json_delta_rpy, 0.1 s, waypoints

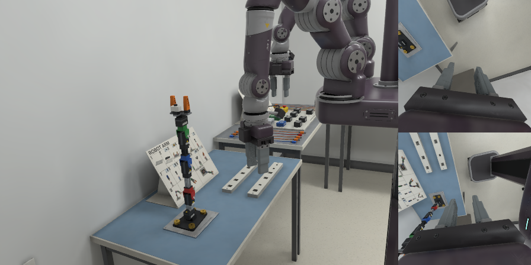R 302 -22 518, 0 -1 -100, -100 0 0, 37. L 234 413 401, 0 -1 -100, -78 62 -1, 48. Base. Camera -77 1211 762, 50 -82 -29, -86 -50 -8

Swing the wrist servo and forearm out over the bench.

{"right": {"position": {"x": 0.2, "y": 0.1, "z": -29.9}, "rotation": {"roll": 0.0, "pitch": 0.1, "yaw": 0.4}}, "left": {"position": {"x": 0.1, "y": 0.0, "z": -29.7}}, "base": {"forward": -0.9, "left": -0.3, "turn_left": 0.0}}
